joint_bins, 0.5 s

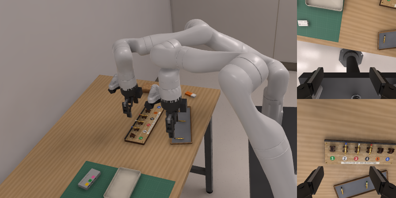R joints 17 53 -11 40 16 88 149, 679 -141 156, 4 -12 -99, -11 -99 12, 85. L joints 14 24 -28 78 11 81 139, 452 85 253, 0 0 -100, 0 -100 0, 85. Camera 246 1045 1093, 23 -78 -58, -97 -20 -12

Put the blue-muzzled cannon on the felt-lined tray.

108 145 109 115 126 125 127 255 128 128 128 128 128 128 128 255
